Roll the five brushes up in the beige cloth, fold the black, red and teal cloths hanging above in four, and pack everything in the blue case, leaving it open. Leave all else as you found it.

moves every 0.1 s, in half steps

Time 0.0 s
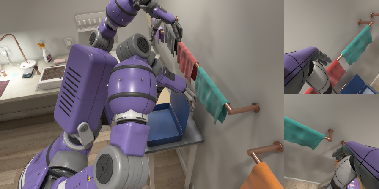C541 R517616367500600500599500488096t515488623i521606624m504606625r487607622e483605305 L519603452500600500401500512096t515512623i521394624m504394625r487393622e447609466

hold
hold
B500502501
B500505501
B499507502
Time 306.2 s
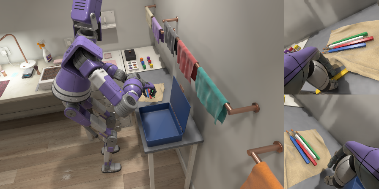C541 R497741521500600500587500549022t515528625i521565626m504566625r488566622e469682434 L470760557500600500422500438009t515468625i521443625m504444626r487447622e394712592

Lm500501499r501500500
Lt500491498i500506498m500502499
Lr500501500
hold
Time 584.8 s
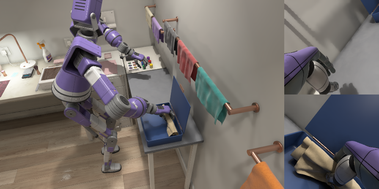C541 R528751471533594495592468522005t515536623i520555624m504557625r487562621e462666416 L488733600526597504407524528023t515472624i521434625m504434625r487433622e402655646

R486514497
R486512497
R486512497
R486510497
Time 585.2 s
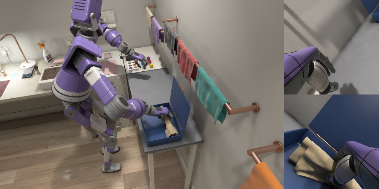C541 R525754471533594495592468522005t515536623i520555624m504557625r487562621e461668416 L488733600526597504407524528023t515472624i521434625m504434625r487433622e402655646

R486508497
R488506498t501504499e502498501
R490506498
R494504500
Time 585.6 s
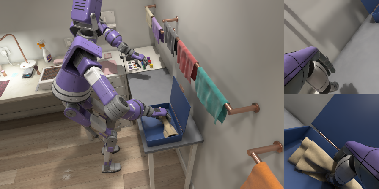C541 R522755470533594495592468522005t515536623i520555624m504557625r487562621e461668416 L488733600526597504407524528023t515472624i521434625m504434625r487433622e402655646

hold
hold
hold
hold
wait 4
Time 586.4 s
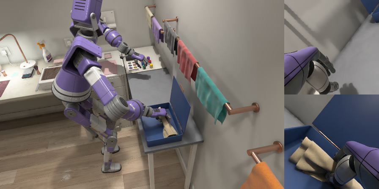C541 R522756470533594495592469522005t516537623i520555624m504557625r487562621e461668416 L488733600526597504407524528023t515472624i521434625m504434625r487433622e402655646

hold
hold
hold
hold
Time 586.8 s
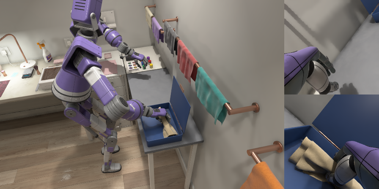C541 R522756470533594495592469522005t516537623i520555624m504557625r487562621e461668416 L488733600526597504407524528023t515472624i521434625m504434625r487433622e402655646

hold
hold
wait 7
R500496500501500498500
R500492500501500496500
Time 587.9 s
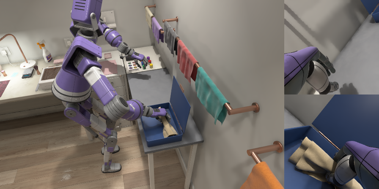C541 R522755470534594495592468522005t516536623i520555624m504557625r487562621e461668415 L488733600526597504407524528023t515472624i521434625m504434625r487433622e402655646

R502486501503500492500
R502480501504500489500
R504478499505502487500
R506476500508502484500
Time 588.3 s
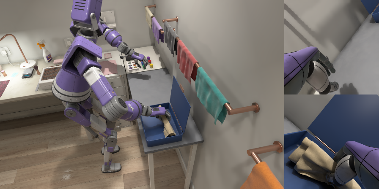C541 R523751471541591498589460520005t516536623i520555624m504557625r487562621e459668414 L488733600526597504407524528023t515472624i521434625m504434625r487433622e402655646

R510476502509500480500
R510478502513500477500
R513484500513500475500
R513488500513498477500
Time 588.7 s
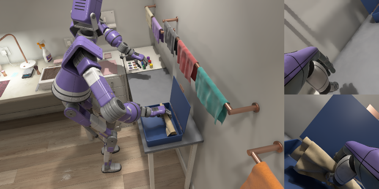C541 R525747471554584504583446517005t516536623i520556624m504557625r487562621e457669414 L488733600526597504407524528023t515472624i521434625m504434625r487433622e402655646

R510496502508498484500
R506504500506500489500
R504510499
R500512500
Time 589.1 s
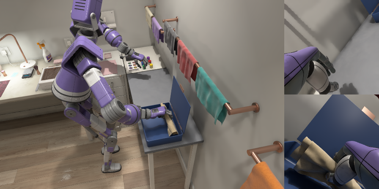C541 R527748471561579508578439514005t516536623i520556624m504557625r487562621e457672415 L488733600526597504407524528023t515472624i521434625m504434625r487433622e402655646

R496512501
R492510499500502500500
R488508498
R486508497499502502500
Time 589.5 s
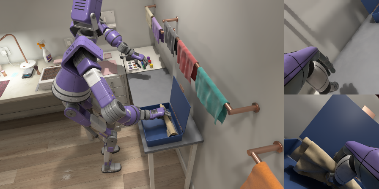C541 R525750471561579508578439514005t516536623i520556624m504557625r487562621e456673416 L488733600526597504407524528023t515472624i521434625m504434625r487433622e402655646

R484508496
R484508496e501500503
R486506497500502500500
R487506500
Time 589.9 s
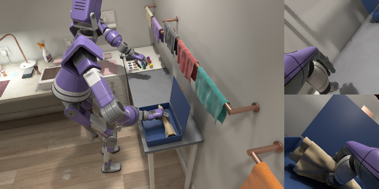C541 R523751470560579507578439513005t516536623i520556624m504557625r487562621e456673416 L488733600526597504407524528023t515472624i521434625m504434625r487433622e402655646

R490506498499502502500
R494502500
hold
hold
R500500500
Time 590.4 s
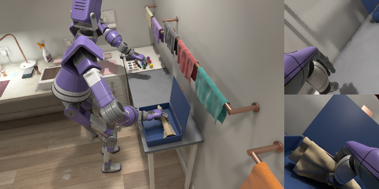C541 R521752470560580506579440513005t516536623i520556624m504557625r487562621e456674416 L488733600526597504407524528023t515472624i521434625m504434625r487433622e402655646

hold
hold
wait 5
R498498499499500504500
R498496499497500508500
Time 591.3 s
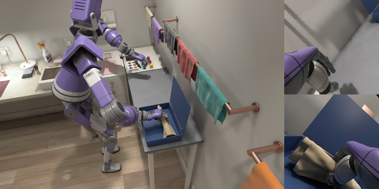C541 R521752470559580506579441513005t516536623i520556624m504557625r487562621e456674416 L488733600526597504407524528023t515472624i521434625m504434625r487433622e402655646

R498492499495500513500
R496490499493502521500
R494486500492502527500
R494486500492502529500
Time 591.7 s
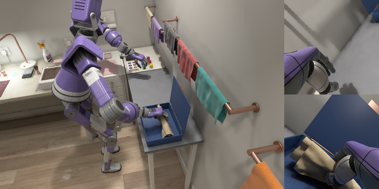C541 R520750470546589501588455514005t516536623i520556624m504557625r487562621e456669413 L488733600526597504407524528023t515472624i521434625m504434625r487433622e402655646

R492490499491502531500
R490496498493502531500
R487498500493502531500
R485502499493502531500
